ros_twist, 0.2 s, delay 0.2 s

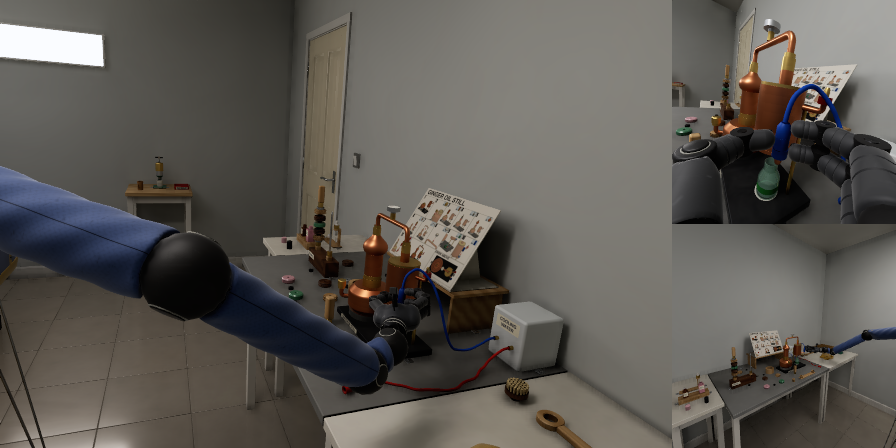R 1106 -170 206, 56 83 5, 82 -56 11, 16, tips 0 -22 159, 15 17 160, -15 16 159. Base. Camera 522 -1131 656, 36 90 -23, 93 -35 7

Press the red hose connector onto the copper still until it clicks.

twist: {linear: {x: -0.019, y: -0.033, z: -0.001}, angular: {x: 0.00, y: 0.00, z: 0.00}}
gripper: {position: 0.032}
thumb: {thumb_x: 0.000, thumb_y: 0.000, thumb_z: 0.000}
index: {index_x: 0.000, index_y: 0.000, index_z: 0.000}
middle: {middle_x: 0.000, middle_y: 0.000, middle_z: 0.000}
cmd_vel: {linear: {x: 0.000, y: 0.000}, angular: {z: 0.00}}
